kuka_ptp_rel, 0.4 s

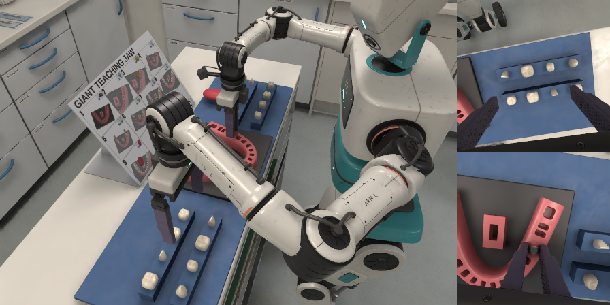R joints 93 17 -84 93 93 -97 -96, 444 -33 72, 0 -1 -100, -15 -99 1, 22. L joints 109 58 -88 87 100 -109 22, 473 365 182, 0 0 -100, 16 99 0, 128. Torso joints 355. Base. Camera 298 786 799, 13 -70 -70, -98 -19 0

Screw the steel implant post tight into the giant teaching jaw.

R: PTP_REL {A1 -0.63, A2 -0.06, A3 0.80, A4 0.16, A5 -0.69, A6 -0.60, A7 -20.42}
